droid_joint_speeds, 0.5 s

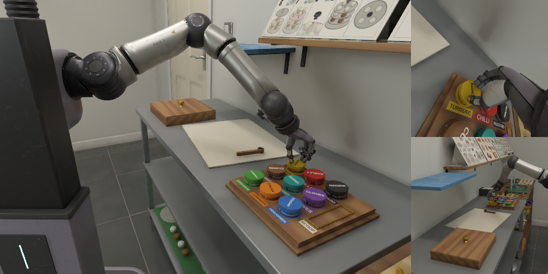R joints 141 54 -86 88 -76 33 91, 77 -696 61, 0 -1 -100, 20 -98 1, 24, tips 11 21 104, 19 58 106, 5 58 105, -8 34 56. Torso joints 710. Base. Camera -619 -427 416, 92 1 -38, 1 -100 0

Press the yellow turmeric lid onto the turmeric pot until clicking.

[0.01, -0.14, -0.12, 0.08, -0.09, 0.09, 0.12, 0.71, 0.002, 0.002, -0.001, 0.002, -0.002, -0.002, 0.000, 0.000, 0.000, 0.000, 0.000, 0.000, 0.000, 0.000, 0.000, 0.000]
